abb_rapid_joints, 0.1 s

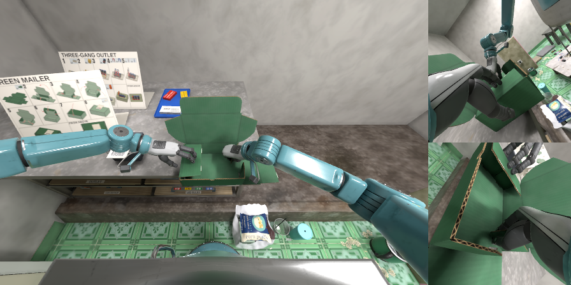R joints 45 34 -64 109 32 -58 -2, 472 -79 869, 29 -14 -95, 46 89 1, 0, tips 14 39 124, 20 51 125, 4 52 125. L joints 78 54 -102 98 151 -34 -94, 424 118 921, 3 -43 -90, -4 90 -43, 67, tips 15 -6 124, 21 -86 125, 4 -90 126. Torso joints 341. Base. Head 0 50. Camera 131 0 1392, 64 0 -77, 0 -100 0
T_ROB_R: MoveAbsJ [45.5,34.3,-63.7,109.1,32.4,-58.5,-1.6], vmax, fine, tool0;
T_ROB_R: g_MoveTo 0.0;
T_ROB_R: Set_thumb [14.2,39.5,124.0];
T_ROB_R: Set_index [19.9,50.6,124.9];
T_ROB_R: Set_middle [4.3,51.6,124.7];
T_ROB_L: MoveAbsJ [78.1,53.7,-102.3,98.2,150.8,-34.3,-93.6], vmax, fine, tool0;
T_ROB_L: g_MoveTo 67.2;
T_ROB_L: Set_thumb [15.0,-6.0,124.4];
T_ROB_L: Set_index [21.4,-86.2,125.1];
T_ROB_L: Set_middle [4.1,-90.3,125.6];
Set_torso [340.5];
Set_base [0.0,0.0,0.0];
Set_head [0.0,50.4];

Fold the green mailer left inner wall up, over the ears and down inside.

T_ROB_R: MoveAbsJ [45.1,34.0,-64.3,107.6,32.7,-57.9,-2.1], vmax, fine, tool0;
T_ROB_R: Set_thumb [19.2,70.6,108.9];
T_ROB_R: Set_index [19.4,31.5,115.1];
T_ROB_R: Set_middle [4.9,41.4,119.6];
T_ROB_L: MoveAbsJ [75.8,51.6,-98.5,94.8,148.1,-37.8,-92.1], vmax, fine, tool0;
T_ROB_L: g_MoveTo 59.9;
T_ROB_L: Set_thumb [15.0,-10.0,124.4];
T_ROB_L: Set_index [21.4,-80.2,125.1];
T_ROB_L: Set_middle [4.1,-85.3,125.6];
Set_base [-0.1,-0.1,0.0];
